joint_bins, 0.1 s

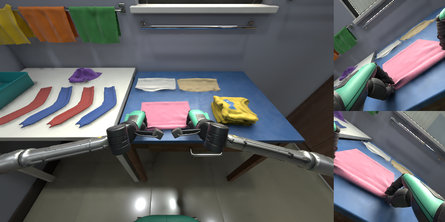R joints 62 52 -76 127 7 -71 82, 514 -101 770, 29 8 -95, 96 1 29, 0, tips 16 38 126, 21 54 127, 5 53 126, -12 47 122, -27 49 109. L joints 66 52 -81 128 7 -73 85, 509 99 770, 29 -7 -95, -96 -1 -29, 0, tips 15 -35 125, 21 -50 125, 2 -49 125, -12 -47 122, -28 -49 109. Torso joints 164. Base. Head 0 33. Camera 188 0 1205, 69 0 -72, 0 -100 0

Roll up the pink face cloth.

132 127 129 126 141 126 124 0 128 128 128 128 128 128 128 128 128 128 128 128 128 128 128 131 128 131 126 142 128 123 0 128 128 128 128 128 128 128 128 128 128 128 128 128 128 128 128 128 128 128 128 128
